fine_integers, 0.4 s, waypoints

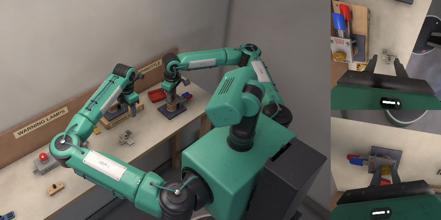R 564 -172 85, 0 0 -100, -30 95 0, 27. L 584 61 133, 0 -1 -100, -100 2 0, 50. Base. Camera -247 549 1041, 55 -46 -69, -66 -75 -2
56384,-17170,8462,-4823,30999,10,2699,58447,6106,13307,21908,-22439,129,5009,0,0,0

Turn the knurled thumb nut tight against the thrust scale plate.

56363,-17243,8367,10202,29677,-20,0,58448,6086,13308,21908,-22437,118,5008,-1,-6,-3
